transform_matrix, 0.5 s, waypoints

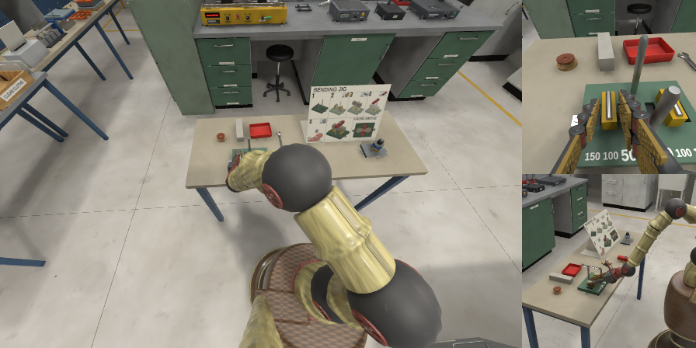R 580 361 816, 82 13 -55, 16 -99 0, 32. Base. Camera 43 202 1556, 51 5 -86, 10 -100 0
matrix: 0.542 0.161 0.825 0.580 0.091 -0.987 0.133 0.361 0.835 0.002 -0.550 0.816; gripper: 0.032
base: 0.000 0.000 0.000

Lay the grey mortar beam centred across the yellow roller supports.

matrix: 0.549 0.163 0.820 0.553 0.091 -0.987 0.136 0.357 0.831 0.000 -0.556 0.947
